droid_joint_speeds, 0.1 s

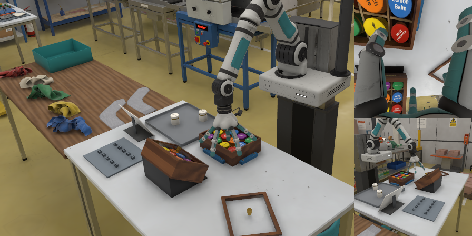R joints -1 27 115 16 32 -51, 567 48 118, 12 15 -98, 76 62 19, 158, tips 0 -90 147, 113 -36 129, 53 73 147, -53 73 147, -112 -36 130. Torso joints 758. Base. Camera 1601 1039 1044, -55 -69 -48, -74 66 -10

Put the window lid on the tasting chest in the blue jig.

[-0.06, 0.11, -0.07, 0.11, -0.03, -0.60, 0.00, 0.000, 0.000, 0.000, 0.000, 0.000, 0.000, 0.000, 0.000, 0.000, 0.000, 0.000, 0.000, 0.000, 0.000, 0.000, 0.000, 0.000, 0.000, 0.00]
